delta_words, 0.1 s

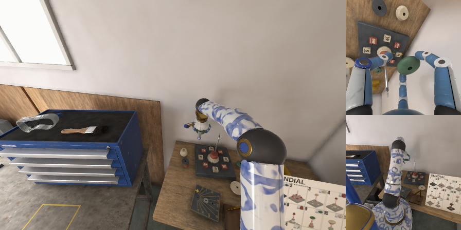R 175 512 601, 11 94 32, 28 -34 90, 58, tips 0 -35 147, 34 18 147, -34 18 147. Base. Camera 771, 0 53 85, 100 0 0

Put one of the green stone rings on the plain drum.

R right 45 up 37 near 14 ccw 5 close 15t500500500i486498497m515498496 B500500500
